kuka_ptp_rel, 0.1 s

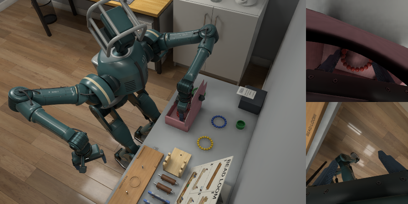R joints 44 128 -52 132 -71 71 -138, 222 -451 80, 1 0 -100, -52 -85 0, 104. L joints 112 26 -115 116 -78 68 -79, 370 69 25, 0 -1 -100, 30 -95 1, 80. Torso joints 264. Base. Camera 792 -619 1127, -43 46 -78, 78 62 -6

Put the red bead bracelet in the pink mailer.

L: PTP_REL {A1 -0.08, A2 -0.06, A3 -0.06, A4 0.01, A5 -0.12, A6 -0.08, A7 0.08}
L: GRIP(77.0)
